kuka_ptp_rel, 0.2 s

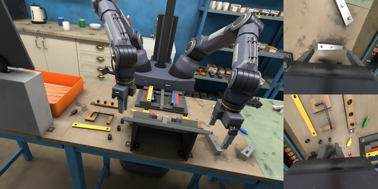R joints 3 49 21 79 -39 65 -46, 555 -138 79, 0 0 -100, -98 20 0, 28. L joints 9 51 14 67 -33 67 -69, 601 244 70, 0 0 -100, 99 12 0, 110. Torso joints 580. Base. Camera 1085 -26 487, -85 -6 -52, -14 99 10

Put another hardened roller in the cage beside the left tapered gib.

R: PTP_REL {A1 0.36, A2 1.32, A3 -0.56, A4 -0.13, A5 -0.53, A6 -1.37, A7 -0.06}
